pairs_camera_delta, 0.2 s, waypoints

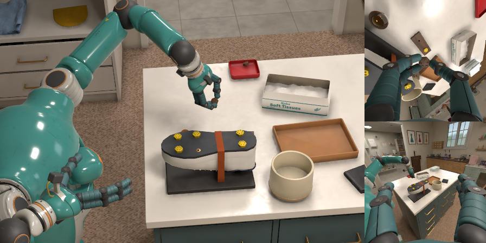R -175 110 1296, 64 -47 61, 77 38 -51, 126, tips 0 -75 146, 12 74 147, -12 74 147. L 98 -70 1884, 41 53 74, 55 -80 26, 14, tips 0 16 145, 12 -15 147, -12 -16 147. Base. Camera 1364, -4 -76 -65

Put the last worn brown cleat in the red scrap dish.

R: position x=+1 y=-1 z=+0 rotation rx=-0.1 ry=-0.3 rz=-0.1 | L: position x=+20 y=-33 z=+38 rotation rx=+12.8 ry=+8.6 rz=+6.1 grip=-14 thumb thumb_x=+0 thumb_y=-7 thumb_z=-3 index index_x=+0 index_y=+7 index_z=-2 middle middle_x=+0 middle_y=+6 middle_z=-2 | base forward=+0 left=+1 turn_left=+0.0
